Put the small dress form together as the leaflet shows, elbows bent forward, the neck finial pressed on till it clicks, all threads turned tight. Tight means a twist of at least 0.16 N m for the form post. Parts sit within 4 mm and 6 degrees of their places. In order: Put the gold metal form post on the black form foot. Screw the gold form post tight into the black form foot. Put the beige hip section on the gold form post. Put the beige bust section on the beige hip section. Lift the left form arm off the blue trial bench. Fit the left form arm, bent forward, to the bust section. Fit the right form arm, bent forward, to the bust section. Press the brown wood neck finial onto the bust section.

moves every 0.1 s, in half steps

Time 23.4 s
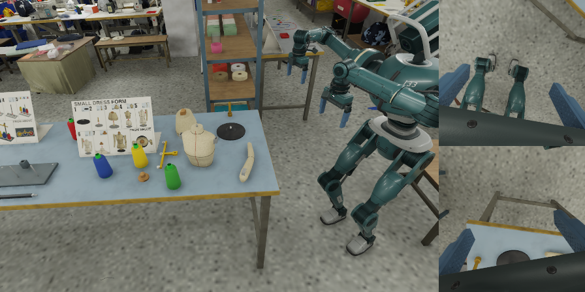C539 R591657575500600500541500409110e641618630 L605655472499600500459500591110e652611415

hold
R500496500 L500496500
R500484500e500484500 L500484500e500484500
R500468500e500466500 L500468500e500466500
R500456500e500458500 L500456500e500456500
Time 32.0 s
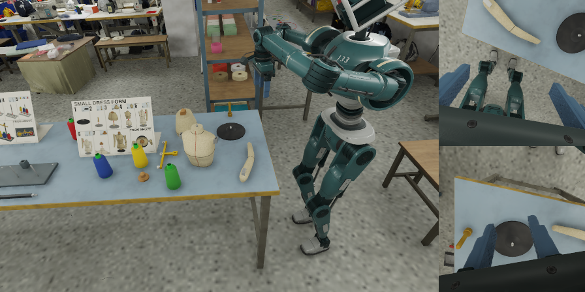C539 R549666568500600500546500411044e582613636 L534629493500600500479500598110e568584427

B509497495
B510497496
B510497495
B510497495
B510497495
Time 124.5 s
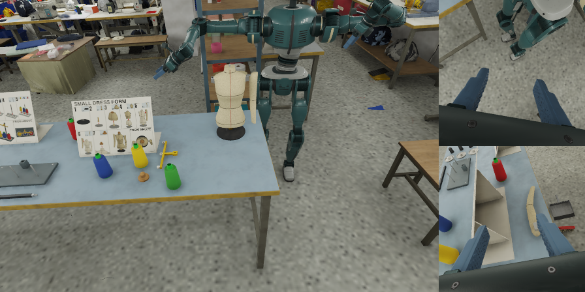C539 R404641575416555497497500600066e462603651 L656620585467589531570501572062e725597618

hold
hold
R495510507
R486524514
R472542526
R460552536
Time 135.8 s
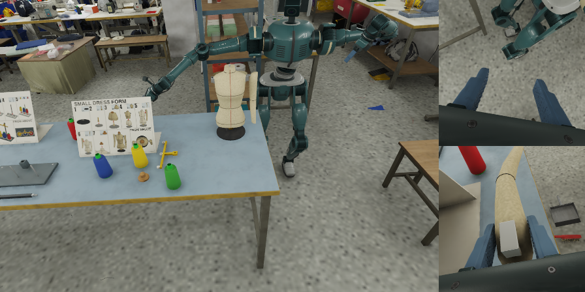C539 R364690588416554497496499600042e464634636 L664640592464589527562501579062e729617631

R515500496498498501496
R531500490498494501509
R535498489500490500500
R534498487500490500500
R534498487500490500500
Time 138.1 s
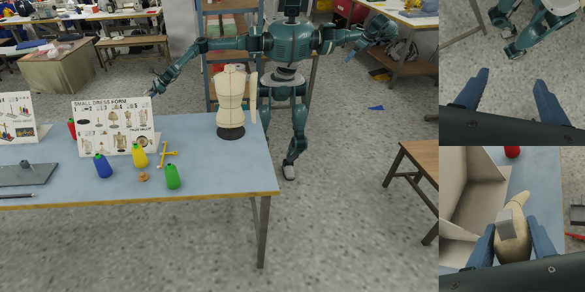C539 R380678583425560471463499593042e462633661 L664640592464589527562501579062e729617631

R501450510507450486500
R501450517508450488500
R504454523509448489500e502508512
R508454525511448491500e499508496
R510452528512448493500
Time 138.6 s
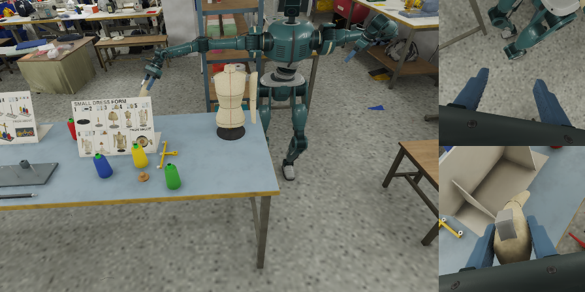C539 R381665589454572448425499566042e463634666 L664640592464589527562501579062e729617631

R516452528513448494500
R526454528516450494500
R535452523515450496500
R547456515516450497500
R556460508517450499500
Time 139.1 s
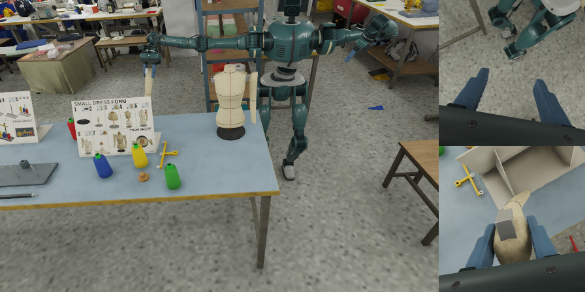C539 R389652595486581443403499523042e462630658 L664640592464589527562501579062e729617631

R563464497518450500500
R565470487518450500500
R567474480518450503500
R569478476518450506500
R571480472518450506500
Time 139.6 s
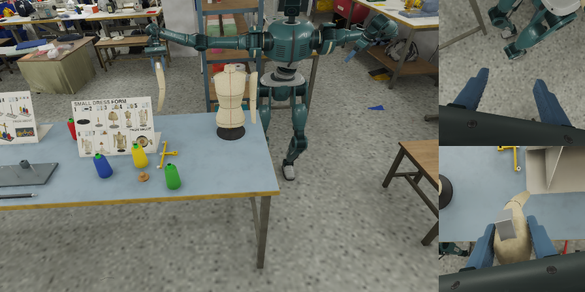C539 R407644592510590457403498475042e462625650 L664640592464589527562501579062e729617631

R572480468516450507500
R571480464515452508500
R570482462515452508500
R572484458513450510500e507478474
R574486454512450511500e506472476
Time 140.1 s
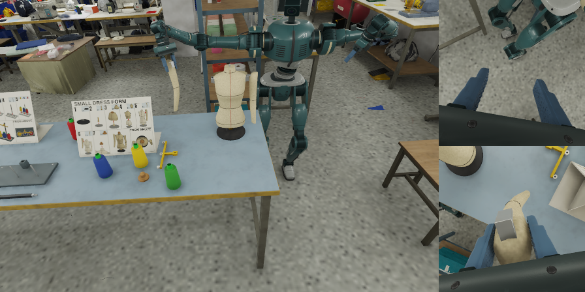C539 R427639581518596478426499433042e463621642 L664640592464589527562501579062e729617631

R574484454510452512500e508472475
R574486451510452512500e511474470
R576486447507452512500e513472466
R576488444506452513500
R576488441504452515500
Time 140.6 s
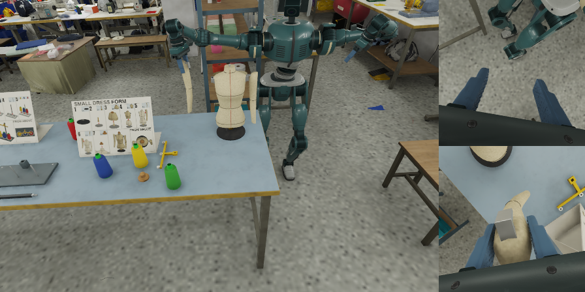C539 R448635567512599494465499406042e466614633 L664640592464589527562501579062e728617631

R579492442504452515500
R577500448502458514500
R573508460499466511500
R556512479500480506500
R535514494
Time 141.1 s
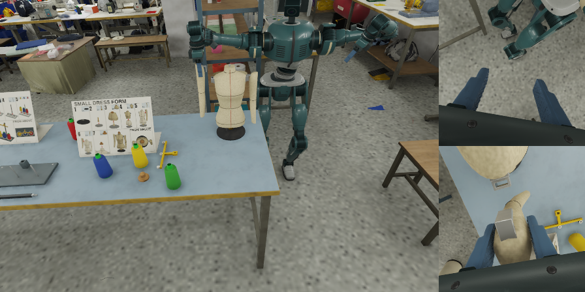C539 R468636555502600499500499400042e470611625 L664640592464589527562501579062e728617631

R514510501
R504504502
hold
hold
R508506501
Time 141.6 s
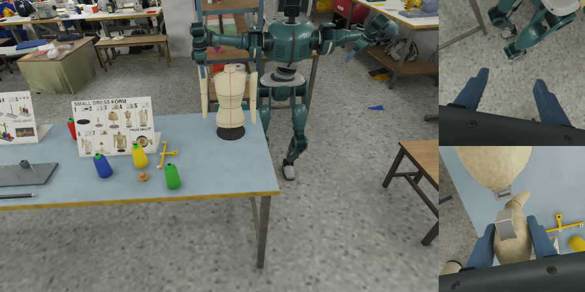C539 R470637555502600499500499400042e470611625 L664640592464589527562501579062e729617631

R516514500
R517516499
R513516500
R507516499
R503516500
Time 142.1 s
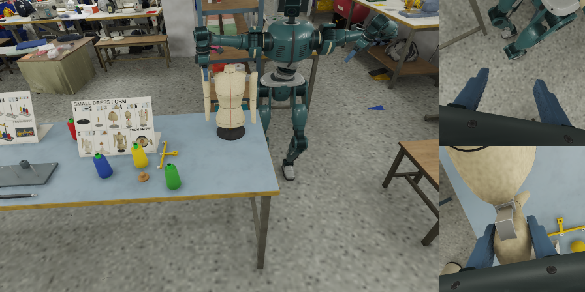C539 R474641555502600499499499400042e469613626 L664640592464589527562501579062e729617631

R501516502
R500516500
hold
R500502500
hold
hold
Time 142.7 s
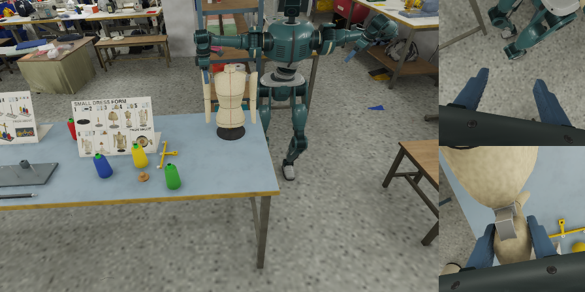C539 R474645555502600499499499400042e468614627 L664640592464589527562501579062e729617631

R500514500
R502526499
R502526499
R500518500
hold
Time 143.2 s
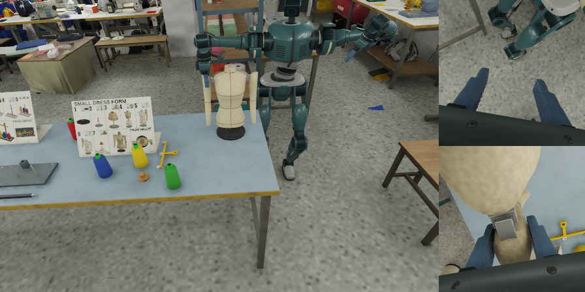C539 R474650555502600499499499400042e468616628 L664640592464589527562501579062e729617631

R501502502
hold
hold
R500500500500500500518
hold
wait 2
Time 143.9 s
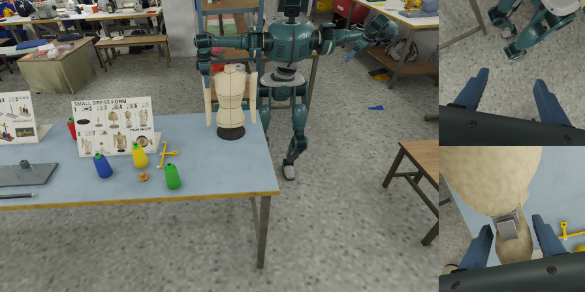C539 R474650555502600499499499400059e468616628 L664640592464589527562501579062e729617631

hold
hold
hold
hold
R500486500e503486497
R500464500
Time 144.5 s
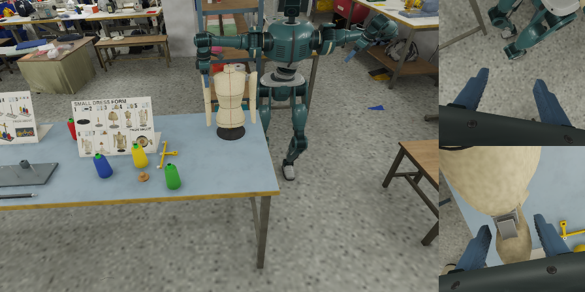C539 R474647555502600499499499400060e468615628 L664640592464589527562501579062e729617631

R500434500
R506414500501498502500
R535414504501492502500e519458482
R568424506500486503497e521446490
R586438506501484504500e526440494
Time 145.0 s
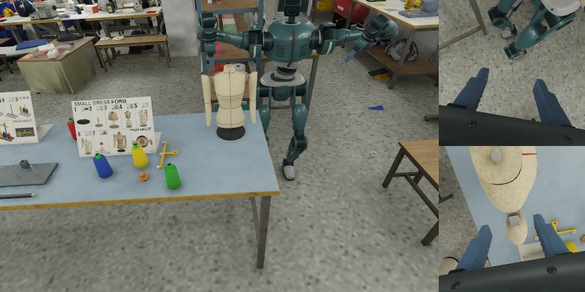C539 R484626555500600499507499400057e472605624 L664640592464589527562501579062e729617631

R595448507501484504500e530440496
R600460504500482503500e532442494
R603472502500482503500e534450490
R605486501500482503500e534462482
R608496498500482503497e533472475
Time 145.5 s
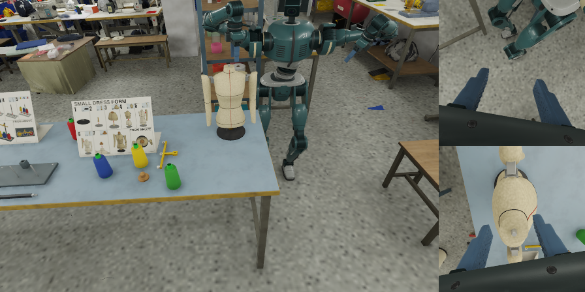C539 R513618556497600499524499403057e481590621 L664640592464589527562501579062e729617631

R607506496500482503500e535476470
R605518495500482503500e538480468
R603528495498480501500e539486465
R601536493497480503500e542490462
R597544491498480504500e545492460
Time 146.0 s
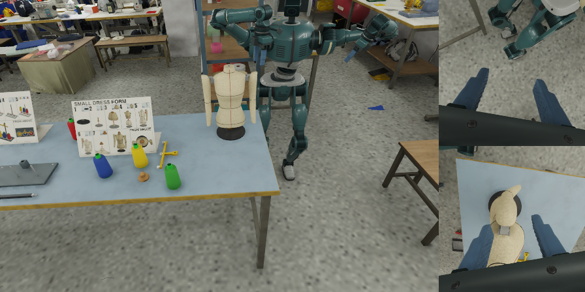C539 R542625555493600496541500409054e492585611 L664640592464589527562501579062e729617631

R594550491498478504500e548496457
R590558489497478503500e546502456
R585564489497480503500e549506456
R579566488497480503500e551510458
R572564489497480503500e547514460
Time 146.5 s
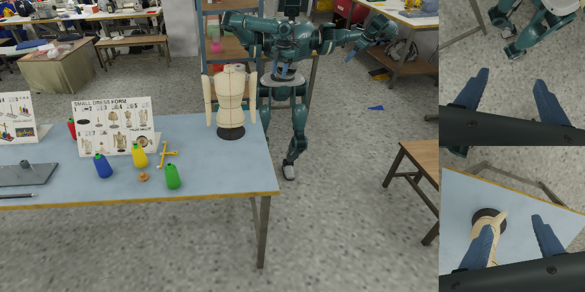C539 R564640552491599493557500418054e507585599 L664640592464589527562501579062e729617631

R550548492498484501500e535512470
R530532496498488501500 L500500500
R513516497
hold
hold
hold
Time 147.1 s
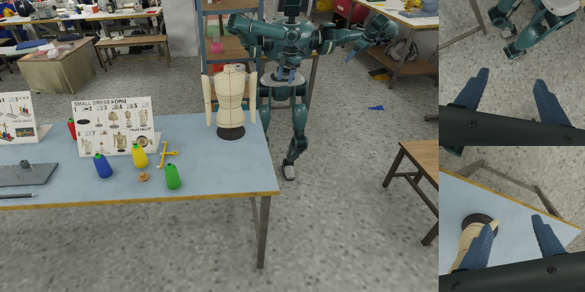C539 R572648551490599491565500424054e512587594 L664640592464589527562501579062e729617631

hold
hold
B501502499
B504505497
B507509494
B510513492
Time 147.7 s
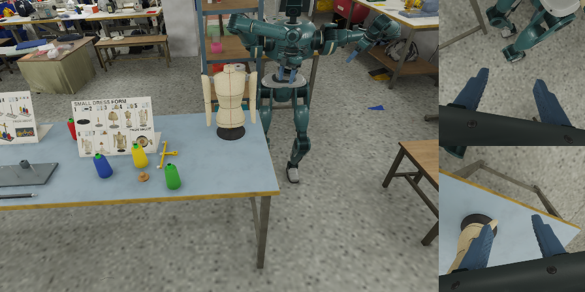C539 R573648549490599491564500423054e514587594 L665640589465589528563501578062e730617628

B513516491
B515519489
B517522486
B520525484
B522527483
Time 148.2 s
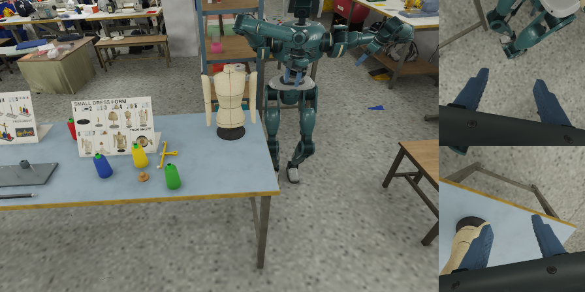C539 R579648540490599492560499420054e521587588 L673640575466589529567501574062e739617612

B523530482
B525532481
B527533480
B528535479
B529536478
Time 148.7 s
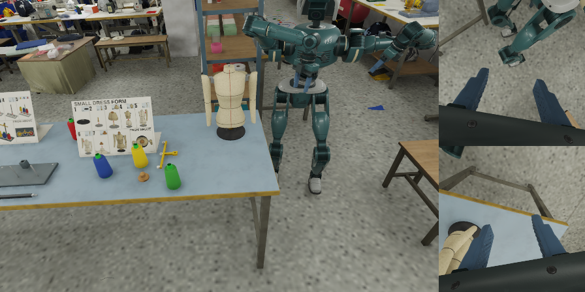C539 R587648526489599493553500415054e533587579 L683640554469589532572501569062e752617586

B529537477
B529537477
B530537477
B530537478
B529536478
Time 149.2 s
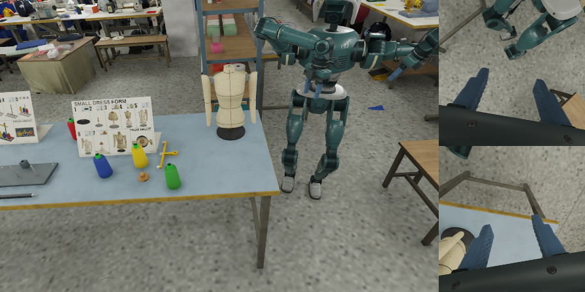C539 R595648510489599494546500411054e545587567 L693640529472589535578501562062e764617555

B528535479
B527534479
B526532480
B524530482
B522528483
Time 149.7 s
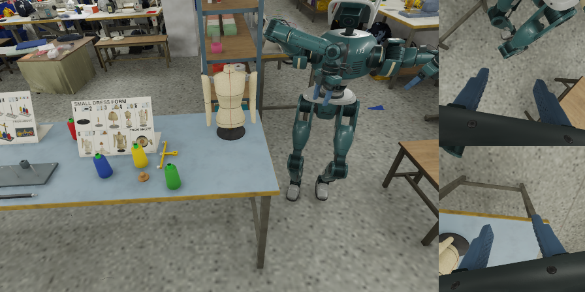C539 R600648496488599495539500408054e555587555 L699640508474589537582501557062e773617526

B520525484
B518523486
B515520488
B513516490
B510513492
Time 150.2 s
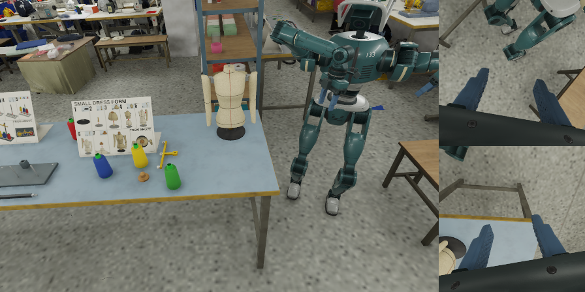C539 R603648486488599495534500406054e561587548 L703640493476589538585501552062e777617507

B507510494
B505506497
B502503499
B503502498
B507503496
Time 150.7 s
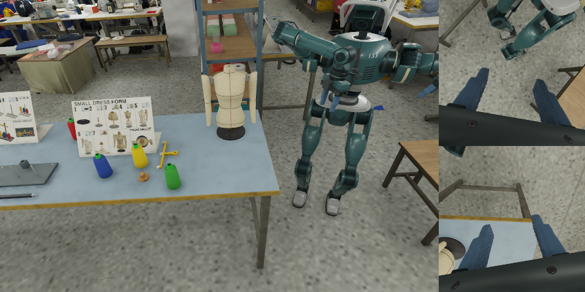C539 R603648484488599495533499406054e563587545 L703640489477589538586501551062e778617502

B512506493
B517510489
B523513486
B528516484
B533518481
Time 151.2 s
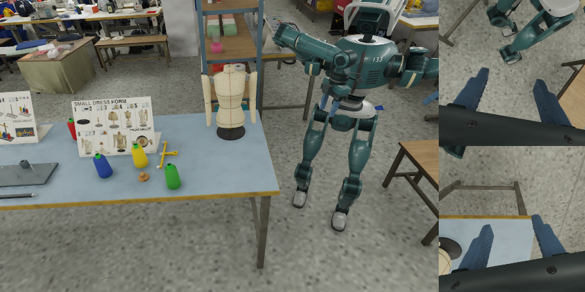C539 R599648473488599496528499404054e563587538 L700640473478589539588501547062e775617485

B537520478
B541522476
B545524474
B549526472
B553527469
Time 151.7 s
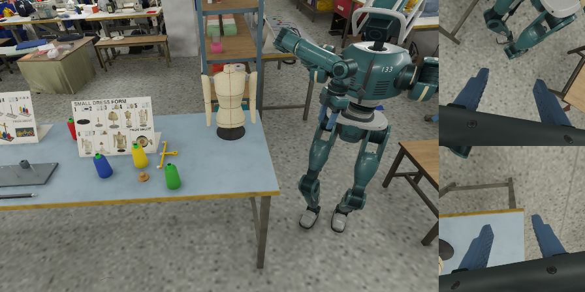C539 R592648455487599497520499402054e561587521 L692640446482589541592501539062e767617448

B555528468
B557530466
B559531465
B561532464
B563532464
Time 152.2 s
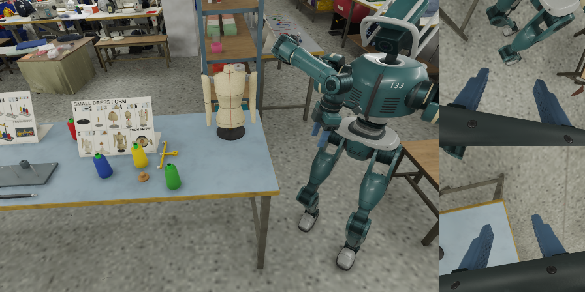C539 R576648426487599499505500400054e555587500 L673640403488589543597501525062e751617400

B564533463
B564533463
B563533463
B562532464
B561532464
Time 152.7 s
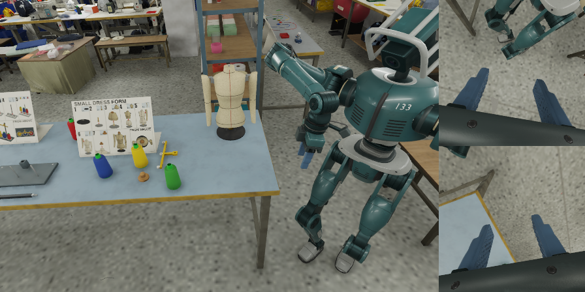C539 R556648401487599501491500400054e546587476 L649640364495589544599501511062e725617350

B560531465
B558530466
B556529467
B553528469
B550526471
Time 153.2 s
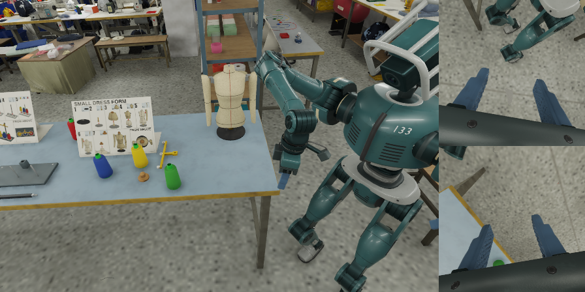C539 R535648381487599503478500402054e535587457 L623640333500589545600501498062e696617308

B546524473
B542523475
B538521478
B533518481
B528515483
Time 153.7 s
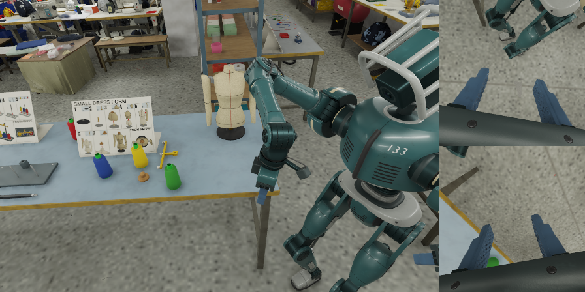C539 R520648369488599504469500405054e526587444 L603640313504589545599501489062e673617281

B524513486
B519510489
B514508492
B508505495
B503502497
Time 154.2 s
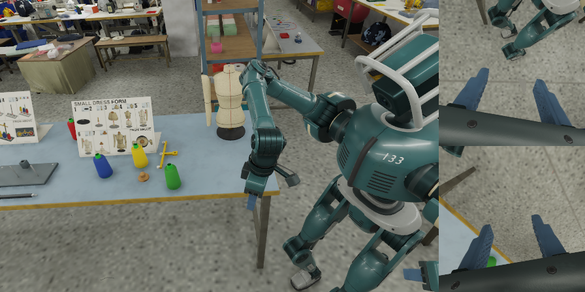C539 R514648365488599504466500406054e522587439 L595640306506589545599501486062e662617270

B503501496
B508503490
B515506483
B521508475
B526510468
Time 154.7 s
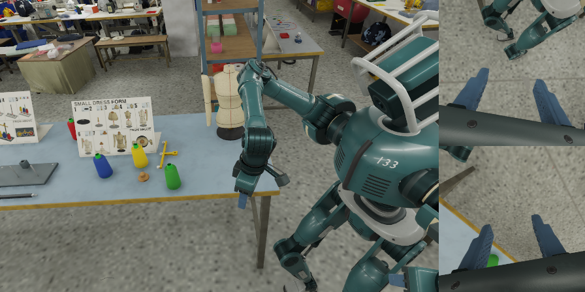C539 R507648367488599505460500408054e520587439 L584640303508589544598501479062e651617263

B531513462
B537515456
B542516449
B546516444
B550518439
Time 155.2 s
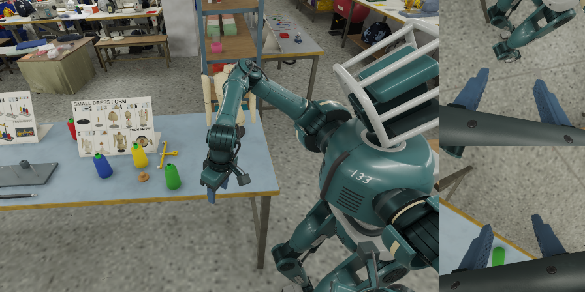C539 R486648372489599507444500417054e513587441 L549640295517589542592501461062e610617245

B554519434
B557520430
B560521427
B563522424
B565522422
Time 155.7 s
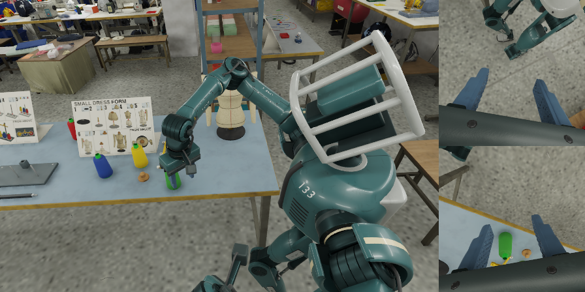C539 R461648386491599510425499434054e503587447 L503640295527589536579501439062e543617231

B566523420
B567523419
B568523418
B567523419
B566523420
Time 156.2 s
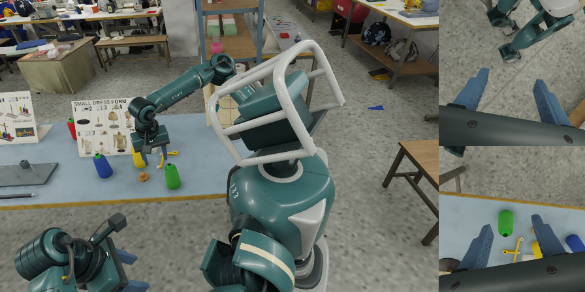C539 R433648414495599512407500464054e494587455 L441640314537589525554501416062e465617238

B565522421
B563521423
B561521426
B558521430
B554520434
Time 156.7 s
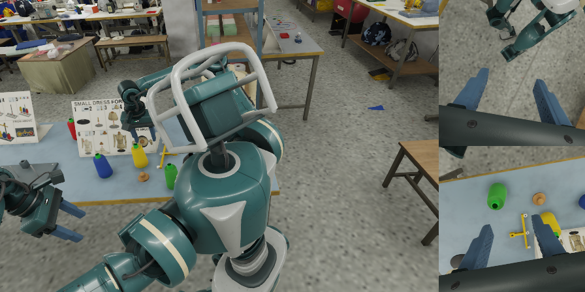C539 R418648444499599513400500492054e489587466 L398640345543589513528501404062e398617267

B550518439
B547517443
B542515448
B537514454
B532512461
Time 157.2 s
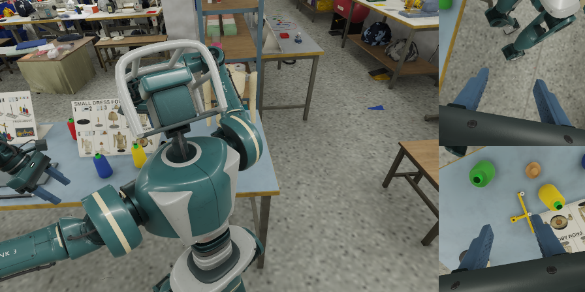C539 R413648467501599513401500512054e487587475 L374640374545589504508501400062e356617299

B526511468
B520509475
B515506481
B510503488
hold
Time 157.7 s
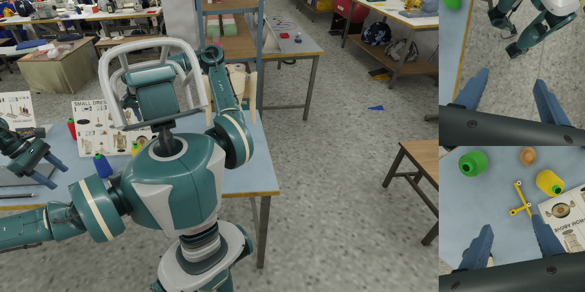C539 R413648475502599513402500520054e487587478 L367640386545589501500501400062e340617315

hold
hold
hold
hold
R496514498500496500500
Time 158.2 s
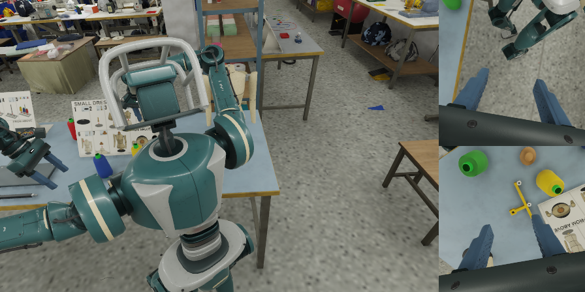C539 R413649475502599513402500519054e487587478 L367640386545589501500501400062e340617315

R489530493503488500500
R481556490504480499500
R473578486504474499500
R467590483506472500500
R468594480507470499500e454532502
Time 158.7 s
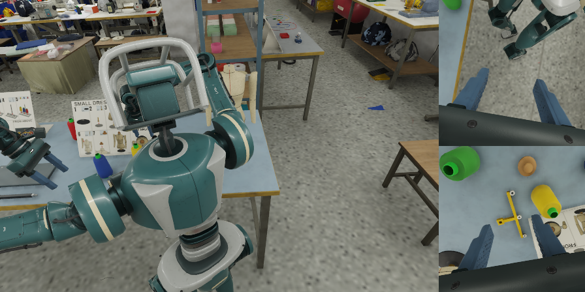C539 R406668471499598517400500497054e479594480 L367640386545589501500501400062e340617315

R469594482507470499500e455534499
R467594483507470502500e455540499
R466594481505468503500e453544497
R466592481505468503500
R467590483505470503500
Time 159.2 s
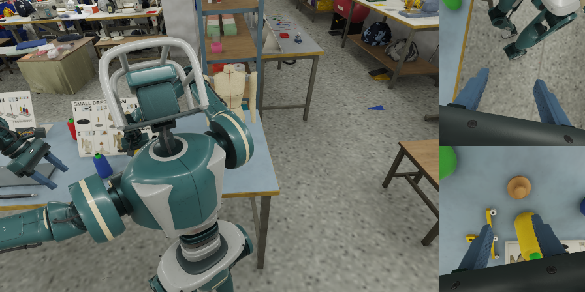C539 R397694466492597522406500467054e466606479 L367640386545589501500501400062e340617315

R470584486505474503500
R481562495504484502500
R493540504
R498518504
hold
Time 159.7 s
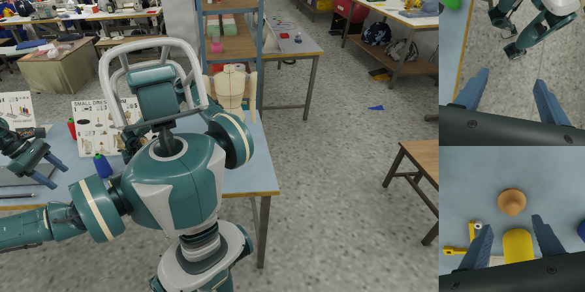C539 R393707465489597523409500458054e460615478 L367640386545589501500501400062e340617315

R500500500
hold
R500504500500500500492
R497526503
R494548505500500500491
R494554508
R494550508
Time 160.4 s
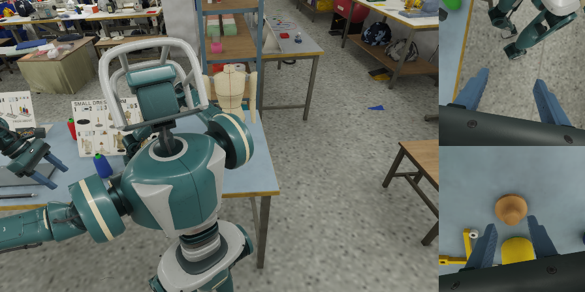C539 R392715466489597523409500458042e457621478 L367640386545589501500501400062e340617315

R495542509
R496532508
R497516505
hold
R500500500
hold
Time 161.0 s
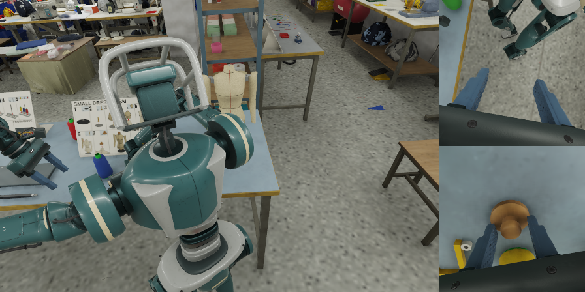C539 R392722468489597523409500458042e456626477 L367640386545589501500501400062e340617315

R500500500500500500460
R500500500500500500460
R500500500500500500462
hold
hold
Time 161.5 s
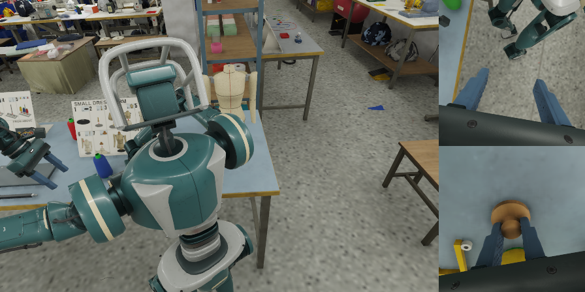C539 R392722468489597523409500458024e456626477 L367640386545589501500501400062e340617315

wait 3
R500484500
R504466502
R521448516500502500500
R540436532500504500500e548444523
R554432543500506500500
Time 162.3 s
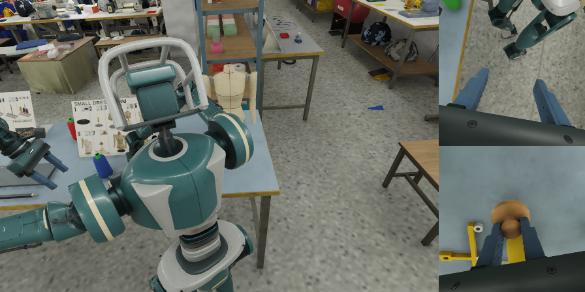C539 R396712471489597524409499459024e462617481 L367640386545589501500501400062e340617315

R562434549
R565434552499504498500
R565436552499506498500
R567436551499506498500
R567436551500506500500
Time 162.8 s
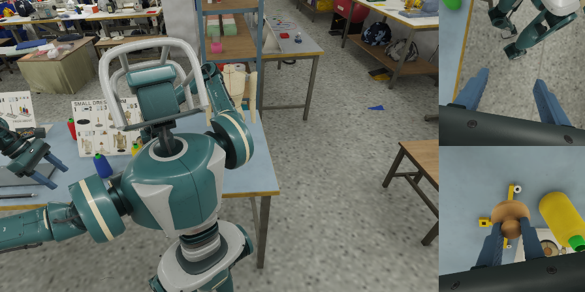C539 R414693486490597524407500464024e486605487 L367640386545589501500501400062e340617315

R565434552500506500500e584466500
R565436552500506497500
R565436552500506497500
R565436552500506500500
R565436552500506500500
